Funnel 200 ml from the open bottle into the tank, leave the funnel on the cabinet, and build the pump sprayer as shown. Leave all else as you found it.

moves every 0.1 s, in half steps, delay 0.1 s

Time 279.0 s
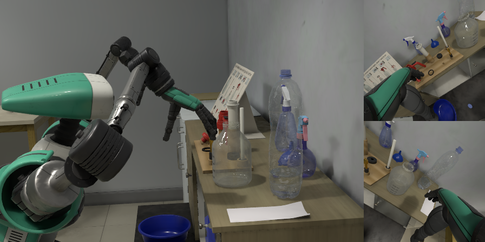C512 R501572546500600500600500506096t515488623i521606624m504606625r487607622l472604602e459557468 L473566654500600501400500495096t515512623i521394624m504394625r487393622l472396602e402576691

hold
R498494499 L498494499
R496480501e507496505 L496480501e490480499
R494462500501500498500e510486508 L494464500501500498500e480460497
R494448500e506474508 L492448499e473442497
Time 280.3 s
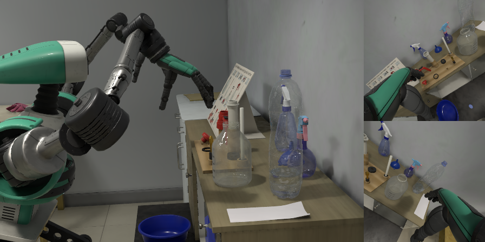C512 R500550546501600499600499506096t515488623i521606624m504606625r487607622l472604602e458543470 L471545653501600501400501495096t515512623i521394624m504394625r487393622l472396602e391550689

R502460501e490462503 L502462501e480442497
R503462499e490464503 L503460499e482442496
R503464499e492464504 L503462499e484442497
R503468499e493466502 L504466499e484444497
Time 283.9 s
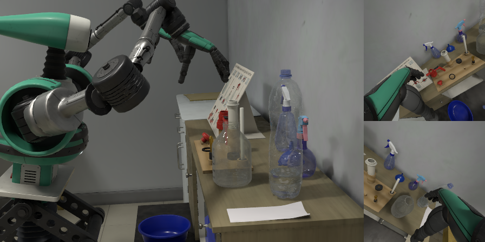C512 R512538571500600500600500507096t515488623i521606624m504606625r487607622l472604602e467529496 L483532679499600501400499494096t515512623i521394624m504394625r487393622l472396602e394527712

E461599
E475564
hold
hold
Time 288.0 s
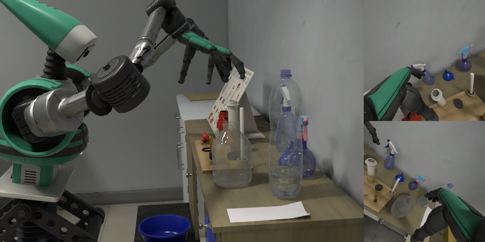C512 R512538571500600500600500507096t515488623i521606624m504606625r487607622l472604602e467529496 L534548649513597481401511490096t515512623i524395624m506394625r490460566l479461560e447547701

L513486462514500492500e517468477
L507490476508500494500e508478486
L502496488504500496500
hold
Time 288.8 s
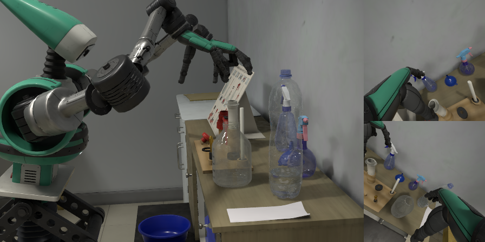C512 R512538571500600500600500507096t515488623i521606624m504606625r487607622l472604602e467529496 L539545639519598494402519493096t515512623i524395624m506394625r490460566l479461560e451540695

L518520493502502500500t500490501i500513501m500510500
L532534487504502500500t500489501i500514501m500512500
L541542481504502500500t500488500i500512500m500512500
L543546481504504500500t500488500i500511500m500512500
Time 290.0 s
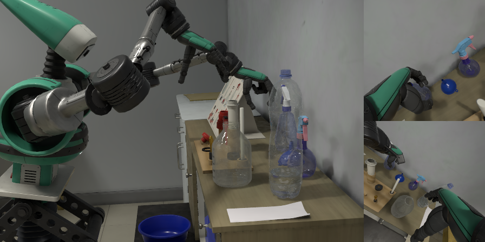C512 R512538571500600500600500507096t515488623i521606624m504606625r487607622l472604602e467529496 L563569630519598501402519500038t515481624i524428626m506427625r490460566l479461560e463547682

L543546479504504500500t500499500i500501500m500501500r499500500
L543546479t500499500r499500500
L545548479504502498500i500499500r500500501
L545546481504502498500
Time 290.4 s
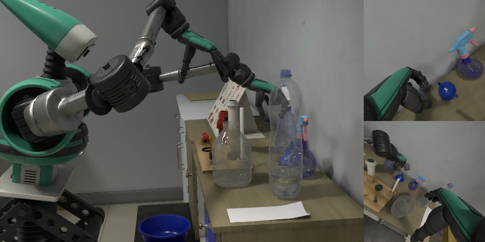C512 R512538571500600500600500507096t515488623i521606624m504606625r487607622l472604602e467529496 L572579627518598502402518503034t515478624i524429626m506429625r489460566l478461559e468550674

L545546481504504498500
L543544481504504498500
L539538483504502498500
L528530487
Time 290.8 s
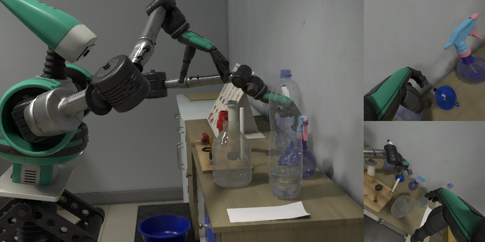C512 R512538571500600500600500507096t515488623i521606624m504606625r487607622l472604602e467529496 L580588624518598505402518506034t515478624i524429625m506429625r490460567l478461559e472553662

L516514493
hold
L500496502500500498500
hold
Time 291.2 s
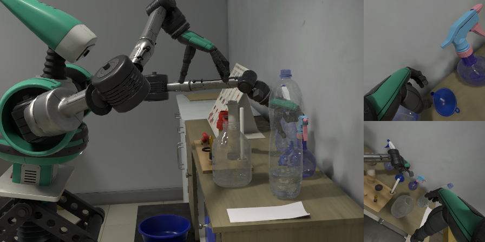C512 R512538571500600500600500507096t515488623i521606624m504606625r487607622l472604602e467529496 L584592622518598506402518506034t515478624i524429625m506429625r490460567l478461559e474554655

hold
hold
L498520500t500497500i500503500m500503500
L498540498t500496499i500501500m500502499r500500499
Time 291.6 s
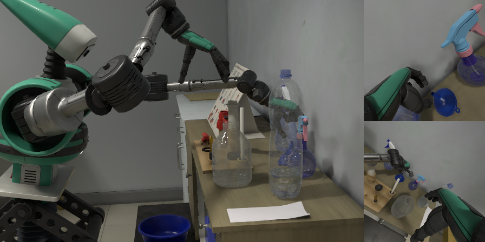C512 R512538571500600500600500507096t515488623i521606624m504606625r487607622l472604602e467529496 L584592622519598506402519506034t515478624i524429625m506429625r490460567l478461559e474554656

L496550498t500498500i500501500m500502500
L498542498t500498500i500501500m500501500
L498526500t500494499i499503499m500503499r500499498l501499499
Lt500499500i500501500m500501500r500499500l501500500
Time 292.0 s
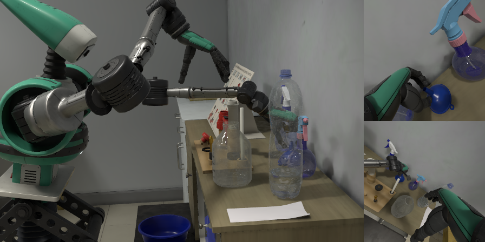C512 R513538571500600500600500507096t515488623i521606624m504606625r487607622l472604602e467529496 L584600622519598506402518506029t515475624i524430625m506431625r490460566l478461559e473558656

Lt500495499i500503500m500503499r500500499l500500499
Lt500501501i500500501m500501501r500500501l500500501
Lt500498501i500503501m500504501
Li500504500r500500501
Lt500496500i500506500m500505500
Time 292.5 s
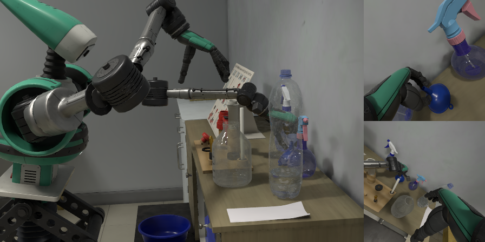C512 R512538571500600500600500507096t515488623i521606624m504606625r487607622l472604602e467529496 L584602622519598506402519506022t515471624i524434626m506435625r490459566l479461559e473559656

Lt500495500i500506500m500506500
Li500505500
Lt500496500i500506500m500505500
Lt499500500i500502500m500506500
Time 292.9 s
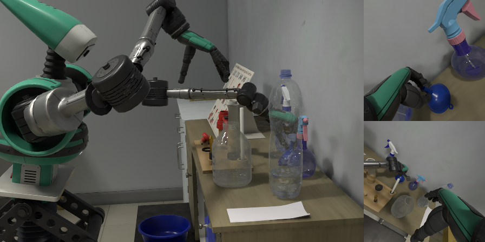C512 R512538571500600500600500507096t515488623i521606624m504606625r487607622l472604602e467529496 L584602622519598506402519506012t515467625i524440626m506441626r490460566l479461559e473559656

hold
Lm500506500
Lt501495499i499505499m500501499
Lt501489497i499507498m500502498r500500498l500500498
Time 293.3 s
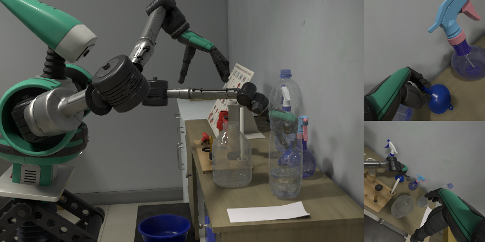C512 R512538571500600500600500507096t515488623i521606624m504606625r487607622l472604602e467529496 L584602622519598506402519506009t515468625i524441626m506448626r490460566l479461559e473559656

Lt502484495i499509497m500503497r500500497
Lt502484495i498509497l501500497
Li498510496m500504498r500500497
Li497512496m500502499r500500497l501499498
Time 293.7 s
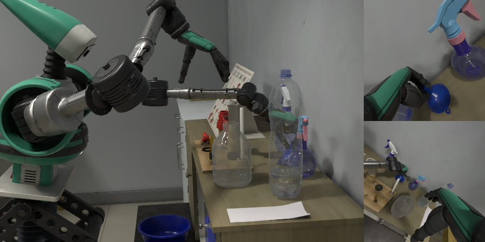C512 R512538571500600500600500507096t515488623i521606624m504606625r487607622l472604602e467529496 L584602622519598506402519506003t513463624i524441626m506450623r490460563l479461557e473559656

Lt504488496l501500498
Lr500500497l500500498
hold
L500498500t505487496r500500497l500500498
L500484500
L500470500
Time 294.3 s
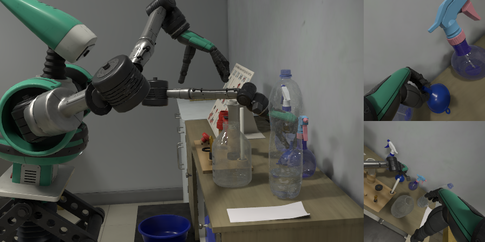C512 R512538571500600500600500507096t515488623i521606624m504606625r487607622l472604602e467529496 L584602622519598506402519506003t513463624i524441626m506450623r490460559l479460554e473559656

L498462500r500499498l500499498e504476502
L498466500
L500478502
L500492500t505488496i498513495r499499499l500499499
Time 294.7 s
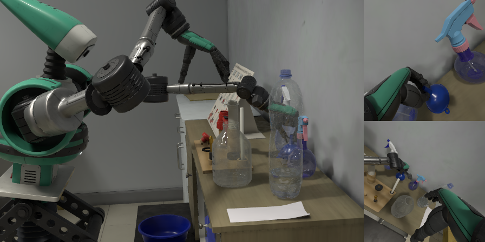C512 R512538571500600500600500507096t515488623i521606624m504606625r487607622l472604602e467529496 L584595622519598506402519506003t514463624i524441626m506451623r491459557l479460552e473555657

hold
hold
L490478500490500502500t506487496m500500501r500498500l500499500
L478454497478502501500
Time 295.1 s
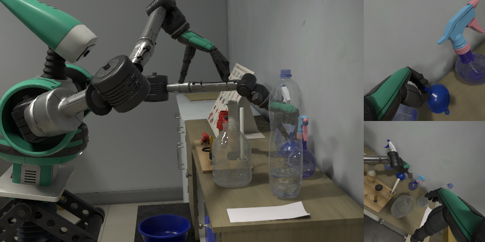C512 R512538571500600500600500507096t515488623i521606624m504606625r487607622l472604602e467529496 L584594622519598506402518506002t514463624i525442626m506451623r490458556l478459551e473555656

L470436497470502501500
L464430497464502501500
L464428495462504503500
L464432493462504503500
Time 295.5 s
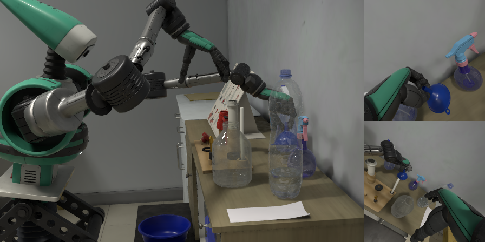C512 R512538571500600500600500507096t515488623i521606624m504606625r487607622l472604602e467529496 L580585620519598490402519504002t514463624i525442626m506451624r490457556l478458551e471554667

L464436489462504503500
L464440489462502505500e483500539
L462444489462502507500e483500535
L462448487462502507500e483506533
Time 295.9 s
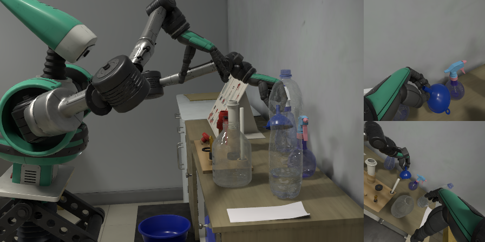C512 R512538571500600500600500507096t515488623i521606624m504606625r487607622l472604602e467529496 L571570617518590461402519500002t514463624i525442626m506451624r490457556l478458551e467554676

L460454485462504507500
L460458485462504507500t507487496i496513495m500500499
L458462487462502507500
L454468484464502507500
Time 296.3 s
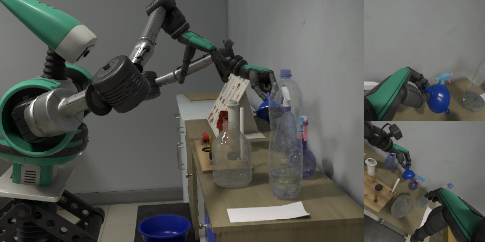C512 R512538571500600500600500507096t515488623i521606624m504606625r487607622l472604602e467529496 L564559613514577438401515497002t514463624i525442626m506451624r490457556l478458551e463556682

L448472484464502507500m500501499
L446474484462502507500
L442480486462502509500
L438486486462502509500e463524539
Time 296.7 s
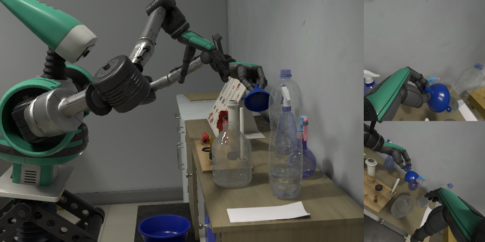C512 R512538571500600500600500507096t515488623i521606624m504606625r487607622l472604602e467529496 L553552608511558420401511494003t516464624i524441626m506451622r490457556l478458551e458562689

L430490488464502507500
L422494489464502505500
L416498491462504505500
L412502493462504505500
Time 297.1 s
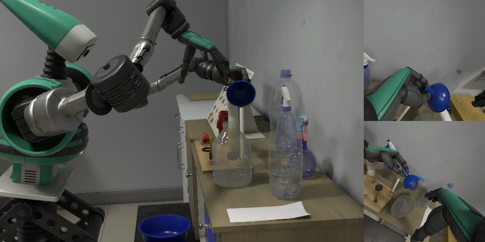C512 R512538571500600500600500507096t515488623i521606624m504606625r487607622l472604602e467529496 L539549605509536407400505492003t516464624i524441626m506452622r490457556l478458551e449567697

L408504495462504505500
L406506495466504503500
L420506495472504503500
L440504496478504501500
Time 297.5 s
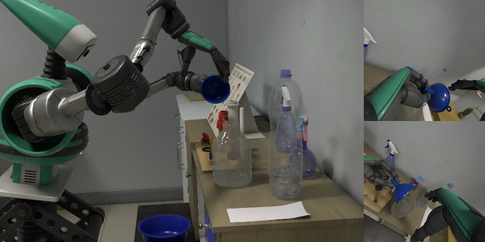C512 R512538571500600500600500507096t515488623i521606624m504606625r487607622l472604602e467529496 L521549603507510401400501493003t516464624i524441626m506452622r490457556l478458551e436572705

L468502497
L488502498496502500500
hold
hold
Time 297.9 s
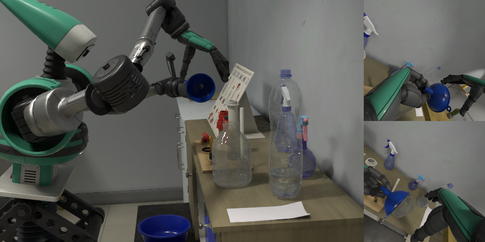C512 R512538571500600500600500507096t515488623i521606624m504606625r487607622l472604602e467529496 L513549602506500400400500494003t516464624i524441626m506452622r490457556l478458551e430574708

hold
hold
R500496500 L500500500e498492502
R500494500 Le498490502
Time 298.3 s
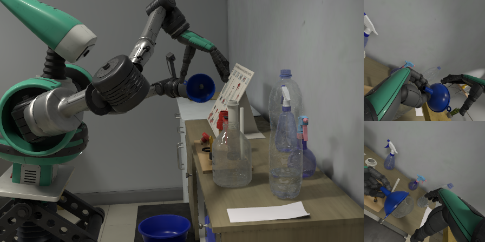C512 R512538571500600500600500507096t515488623i521606624m504606625r487607622l472604602e467529496 L513549602505500400400500495003t516464624i524441626m506452622r490457556l478458551e430574708

R498490500
R498490500e500494502 Le496492500
R498486500e500490504 L500500500
R498484500e496486500
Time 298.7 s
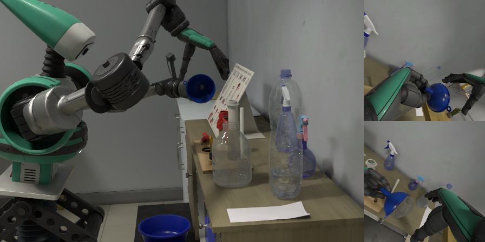C512 R512536571500600500600500507096t515488623i521606624m504606625r487607622l472604602e467528497 L513549602505500400400500495003t516464624i524441626m506452622r490457556l478458551e429572708

R498486500e496486500 Le494488500
R500484500e496484500 Le494486500
R500482500e496482502 Le494484500
R500478500e494480502 Le492480498
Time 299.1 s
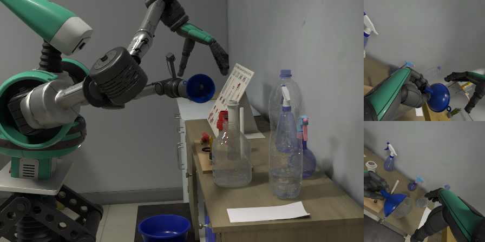C512 R512532571500600500600500507096t515488623i521606624m504606625r487607622l472604602e466525497 L513549602505500400400500495003t516464624i524441626m506452622r490457556l478458551e428569708

R498478500e494478502 Lt504487495e492478498
R498474500e494476502 Le492476498
R500478500e494478502 Le494476500
R500476500e494476502 Le494474500
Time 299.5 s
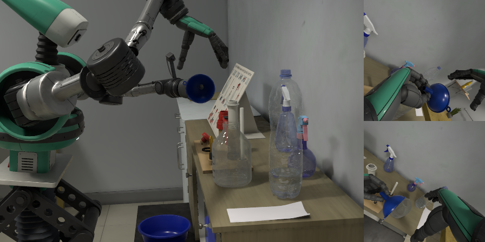C512 R512528571500600500600500507096t515488623i521606624m504606625r487607622l472604602e465520497 L513549602505500400400500495003t516464624i524441626m506452622r490457556l478458551e427565707

R500474500e494474500 Le494470500
R500472500e492472502 Le494466500
R500474500e494472502 L500500500e496462500
R500474500e494472502 Le500452502
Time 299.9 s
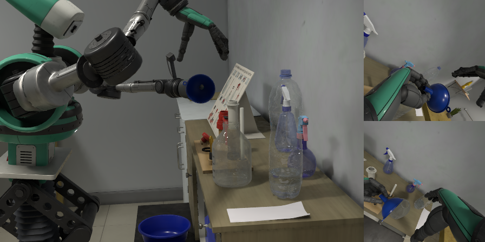C512 R512522571500600500600500507096t515488623i521606624m504606625r487607622l472604602e464515498 L513549602505500400400500495003t516464624i524441626m506452622r490457556l478458551e426558707

R500472500e494472500 L502498502500498500500e504438504
R500474500e494474500 Le506434504
R500472500e494472500 Le504444500
R500474500e494474500 Le502460496
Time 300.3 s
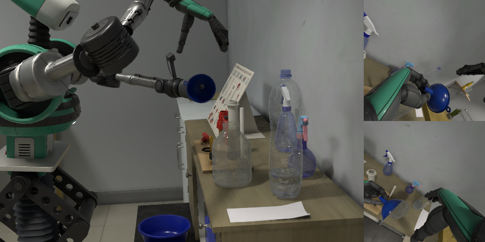C512 R512517571500600500600500507096t515488623i521606624m504606625r487607622l472604602e462509498 L513549602506500400400500494003t516464624i524441626m506452622r490457556l478458551e426547708

R500474500e494474500 Le500470496
R500476500e494476500 Le500474496
R500478498e496478500 Le502478496
R500478500e496478500 Le500480496
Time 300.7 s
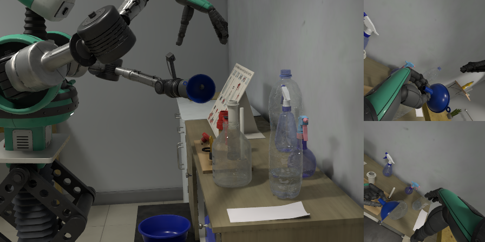C512 R512512571500600500600500507096t515488623i521606624m504606625r487607622l472604602e461504498 L513549602506500400400500494003t516464624i524441626m506452622r490457556l478458551e426540707

R500478500e496478500 Le500482496
R500478500e496478502 Le500482496
R500482500e498482500 Le502484496
R500484500e496482500
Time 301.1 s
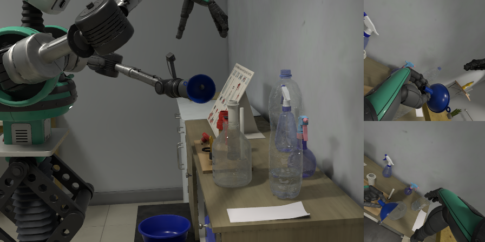C512 R512507571500600500600500507096t515488623i521606624m504606625r487607622l472604602e461499498 L513549602506500400400500494003t516464624i524441626m506452622r490457556l478458551e427536706

R500484500
R500486498e498488500 Le500490498
R500488500 L500498500
R498488500e498490500 Le500488498
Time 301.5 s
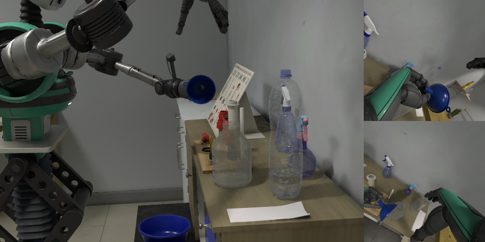C512 R513504571500600500600501507096t515488623i521606624m504606625r487607622l472604602e460496499 L513549602506500400400500494003t515464624i524441626m506452622r490457556l478458551e427534706

R498494500
hold
hold
hold
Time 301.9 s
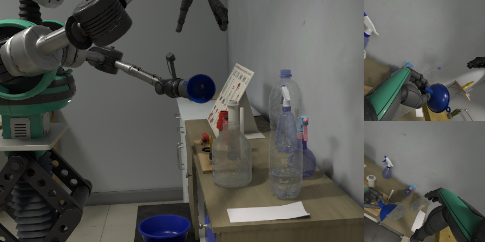C512 R512503571500600500600500507096t515488623i521606624m504606625r487607622l472604602e460495499 L513549602506500400400500494003t516464624i524441626m506452622r490457556l478458551e427532705

hold
R500498502
R498502506506500502500
R495508516514500504500
R491514526522502509500
R487518536532504515500e502516494
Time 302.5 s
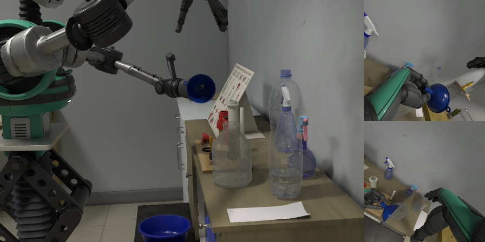C512 R512504573498600504600502507096t515488623i521606624m504606625r487607622l472604602e460496499 L513549602506500400400500494003t516464624i524441626m506452622r490457556l478458551e427532705

R481520543541504519500e500524488
R474520553549506526500e500530486
R468518559557510534500e502538488
R462506563563514542500e500542486
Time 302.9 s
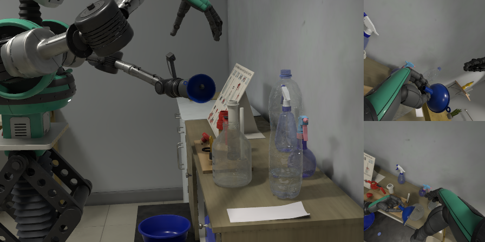C512 R507508583485594531599514506096t515488623i521606624m504606625r487607622l472604602e461501497 L513549602506500400400500494003t515464624i524441626m506452622r490457556l478458551e427532705

R458500563568518550500e497548482
R456486561574522563500e497552484
R454468554578524575500e493556482
R459456541579526587500e487560478 Lt505488497
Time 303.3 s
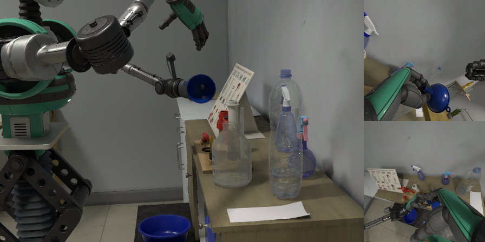C512 R498507597462559571588547508096t515488623i521606624m504606625r487607622l472604602e461510494 L513549602506500400400500494003t516464624i524441626m506452622r490457556l478458551e427532705

R469442525579528597500
R482434507578528611500
R496430490576524621500
R517434471576520631500
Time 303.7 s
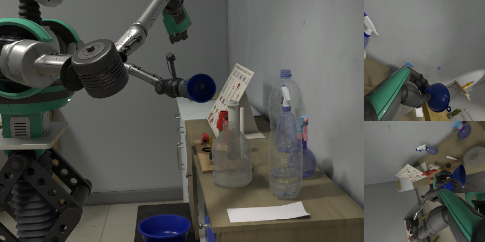C512 R491493604464485592543585530096t515488623i521606624m504606625r487607622l472604602e457522489 L513549602506500400400500494003t516465625i524442626m506452622r490457556l478458551e427532705

R534442453573516639500
R550458438571510644500
R561478426571504648500
R567502420573498649500e455554478
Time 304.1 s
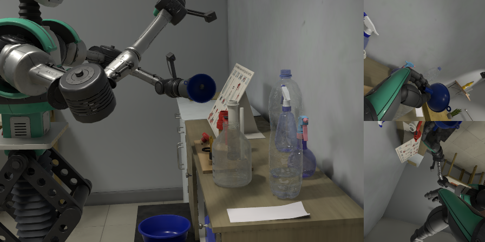C512 R499479595521434572468565569096t515488623i521606624m504606625r487607622l472604602e451533484 L513549602506500400400500494003t516465625i524442626m506452622r490457556l478458551e427532705

R571524416575494649500e453554480
R569546418575490645500e453546482
R563566422577490641500e451536480
R552582430577490637500
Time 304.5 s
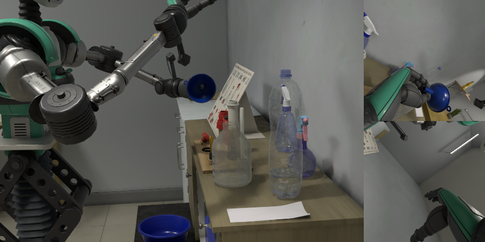C512 R516484578581465547443471577096t515488623i521606624m504606625r487607622l472604602e441542479 L513549602506500400400500494003t516465625i524442626m506452622r490457556l478458551e427532705

R540594437578492631500
R526600445576494625500e450522484
R514606452574496619500e453512482
R503604460570502610500e456508485
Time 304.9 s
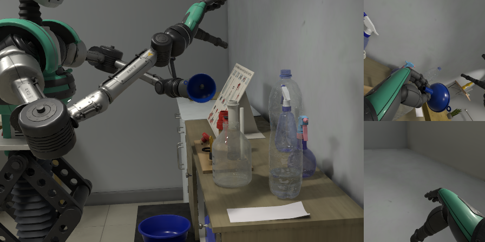C512 R526505565583525550503408540096t515488623i521606624m504606625r487607622l472604602e431547475 L513549602506500400400500494003t516465625i524442626m506452622r490457556l478458551e427532705

R493602470567506602500e460508487
R485596475559508594500
R479590479553510586500
R474580485545510578500
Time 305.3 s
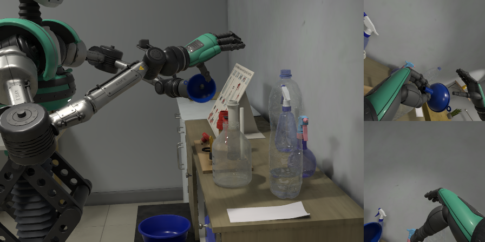C512 R524527558554551567570428499096t515488623i521606624m504606625r487607622l472604602e423548471 L513549602506500400400500494003t516465625i524442626m506452622r490457556l478458551e427532705

R472570489540512567500e476494489
R472560491532512557500
R474548493524510549500 Lt504487496
R478538495519508539500
